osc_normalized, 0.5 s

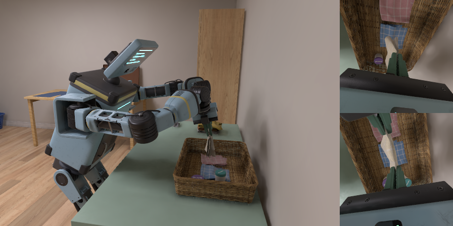R 608 -64 241, 25 26 -93, 97 1 26, 3. L 605 34 238, 25 -21 -95, 97 -1 26, 3. Base. Camera 642 -1174 622, -19 95 -25, 98 20 1

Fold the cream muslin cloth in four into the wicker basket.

[0.375, 0.000, -0.104, -0.013, -0.074, 0.000, 0.98, 0.376, -0.007, -0.100, -0.018, -0.071, 0.003, 0.99, 0.000, 0.000, 0.000]
